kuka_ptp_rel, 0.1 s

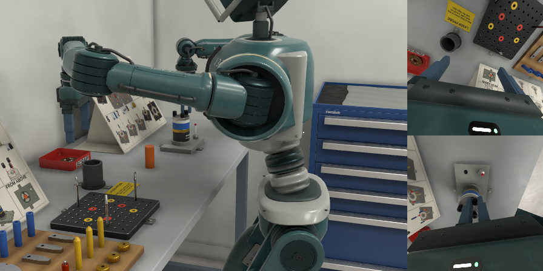R joints 82 107 -81 122 -87 90 102, 273 -472 133, 0 0 -100, -100 -7 0, 12. L joints 102 15 -94 82 -79 91 -113, 483 21 187, 0 0 -100, 0 100 0, 110. Torso joints 402. Base. Camera 28 1324 570, 10 -95 -28, -99 -10 1

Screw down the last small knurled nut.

R: PTP_REL {A1 0.99, A2 0.10, A3 -0.51, A4 0.35, A5 -0.39, A6 0.34, A7 11.93}
R: GRIP(0.0)
L: PTP_REL {A1 0.12, A2 -0.03, A3 0.08, A4 -0.07, A5 0.10, A6 0.13, A7 -0.03}
SET_torso({t1 -1.4})
